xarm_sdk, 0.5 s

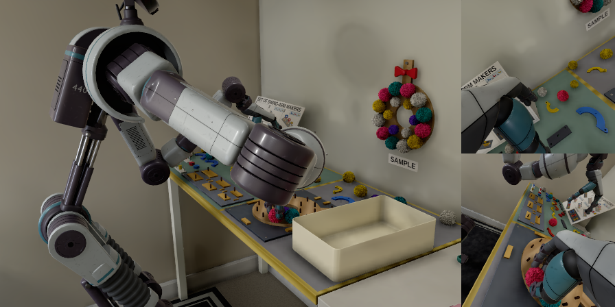R 447 -221 53, -1 -1 -100, 26 97 -2, 26, tips 20 35 153, 36 82 155, 8 82 155. L 641 173 151, 0 1 -100, -100 0 0, 119, tips 21 14 152, 30 -130 154, 6 -130 154. Base. Camera -213 -1273 620, 42 86 -29, 89 -45 -5
right.set_servo_cartesian([446.6, -220.6, 53.2, -179.1, -0.2, 164.8])
right.set_gripper_position(189)
right.move_thumb(20.4, 35.0, 153.5)
right.move_index(35.9, 81.9, 155.3)
right.move_middle(8.3, 81.7, 154.7)
left.set_servo_cartesian([641.1, 172.8, 151.2, -179.9, 0.4, -90.0])
left.set_gripper_position(850)
left.move_thumb(21.4, 13.6, 151.9)
left.move_index(29.9, -129.6, 153.6)
left.move_middle(5.8, -130.1, 154.5)
base.move(0.0, 0.0, 0.0)

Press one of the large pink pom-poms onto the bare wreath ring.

right.set_servo_cartesian([446.8, -220.4, 52.9, -179.5, -0.1, 164.9])
right.set_gripper_position(266)
right.move_thumb(20.4, 28.4, 153.7)
right.move_index(35.5, 88.8, 155.4)
right.move_middle(7.9, 88.1, 154.7)
left.set_servo_cartesian([641.1, 172.8, 151.4, -179.9, 0.4, -90.0])
base.move(-0.1, -0.1, 0.0)
